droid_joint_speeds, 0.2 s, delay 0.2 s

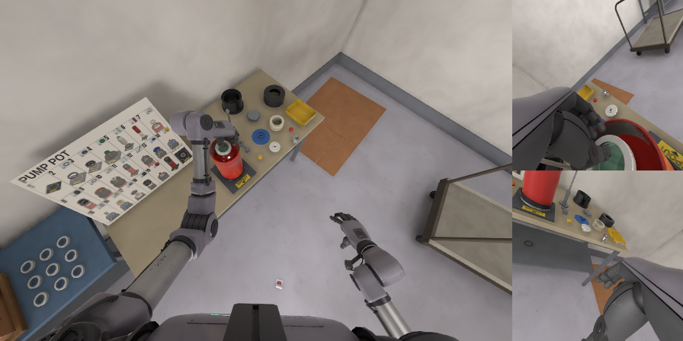R joints -53 35 131 7 -38 22, 230 -340 173, 0 0 -100, 99 15 0, 96, tips 15 -12 123, 26 105 124, 5 106 125, -16 106 122, -40 102 103. L joints 29 -8 93 25 -99 -48, 565 120 289, 0 -2 -100, -50 87 -2, 19, tips 15 -30 124, 22 -64 126, 5 -63 125, -11 -40 66, -27 -37 59. Torso joints 558. Base. Camera 215 1 924, 35 1 -94, 2 -100 0

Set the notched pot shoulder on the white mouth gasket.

[0.00, 0.00, 0.00, 0.00, 0.00, 0.00, 0.00, 0.000, 0.000, 0.000, 0.000, 0.000, 0.000, 0.000, 0.000, 0.000, 0.000, 0.000, 0.000, 0.000, 0.000, 0.000, 0.07, -0.01, 0.09, 0.01, -0.14, 0.08, 0.81, 0.000, 0.000, 0.000, 0.000, 0.000, 0.000, 0.000, 0.000, 0.000, 0.000, 0.000, 0.000, 0.000, 0.000, 0.000, 0.000, 0.000, 0.000, 0.00]
